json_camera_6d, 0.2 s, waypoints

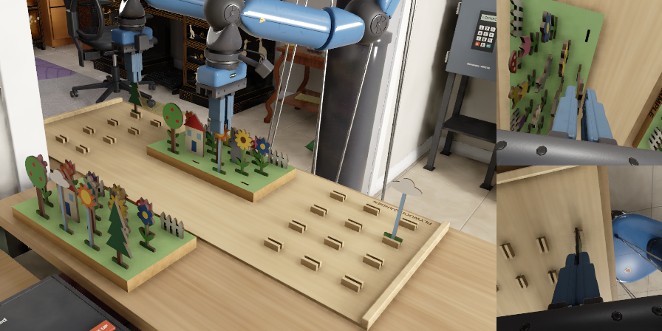R -296 -232 1302, -6 89 45, 62 -32 71, 3. L -55 -80 998, -5 89 45, -59 34 -74, 12. Base. Camera 516, 5 -89 -45
{"right": {"position": [-0.296, -0.232, 1.302], "rotation": [-0.780, -0.322, 0.536, 0.623, -0.322, 0.713], "gripper": 0.003}, "left": {"position": [-0.055, -0.080, 0.998], "rotation": [0.807, 0.306, -0.505, -0.588, 0.336, -0.736], "gripper": 0.012}, "base": [0.000, 0.000, 0.000]}

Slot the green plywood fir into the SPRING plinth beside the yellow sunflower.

{"right": {"position": [-0.296, -0.237, 1.299], "rotation": [-0.781, -0.322, 0.536, 0.622, -0.321, 0.714], "gripper": 0.000}, "left": {"position": [-0.054, -0.087, 0.995], "rotation": [0.807, 0.307, -0.504, -0.588, 0.335, -0.736], "gripper": 0.012}, "base": [0.000, 0.000, 0.000]}
